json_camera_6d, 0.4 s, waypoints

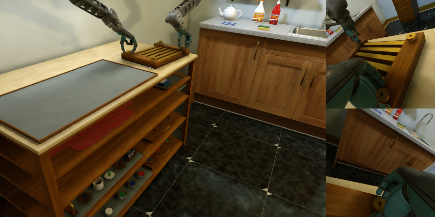R 136 -426 1578, -5 86 51, 82 -25 51, 38, tips 15 21 125, 24 73 125, 6 74 125, -10 40 66. L -214 -358 1428, -5 88 48, -94 11 -31, 38, tips 15 -20 125, 24 -73 126, 6 -73 125, -10 -40 65. Base. Camera 1295, 5 -87 -50
{"right": {"position": [0.136, -0.426, 1.578], "rotation": [-0.566, -0.444, 0.695, 0.823, -0.248, 0.512], "gripper": 0.038, "thumb": [0.015, 0.021, 0.125], "index": [0.024, 0.073, 0.125], "middle": [0.006, 0.074, 0.125], "ring": [-0.010, 0.040, 0.066]}, "left": {"position": [-0.214, -0.358, 1.428], "rotation": [0.323, 0.469, -0.822, -0.945, 0.112, -0.308], "gripper": 0.038, "thumb": [0.015, -0.020, 0.125], "index": [0.024, -0.073, 0.126], "middle": [0.006, -0.073, 0.125], "ring": [-0.010, -0.040, 0.065]}, "base": [0.000, 0.000, 0.000]}

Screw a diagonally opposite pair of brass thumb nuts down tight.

{"right": {"position": [0.137, -0.426, 1.578], "rotation": [-0.693, -0.398, 0.601, 0.719, -0.321, 0.616], "gripper": 0.038, "thumb": [0.015, 0.021, 0.125], "index": [0.024, 0.073, 0.125], "middle": [0.006, 0.074, 0.125], "ring": [-0.010, 0.041, 0.065]}, "left": {"position": [-0.211, -0.359, 1.427], "rotation": [0.475, 0.445, -0.759, -0.879, 0.201, -0.432], "gripper": 0.038, "thumb": [0.015, -0.020, 0.125], "index": [0.024, -0.073, 0.126], "middle": [0.006, -0.074, 0.125], "ring": [-0.010, -0.040, 0.065]}, "base": [0.000, 0.000, 0.000]}
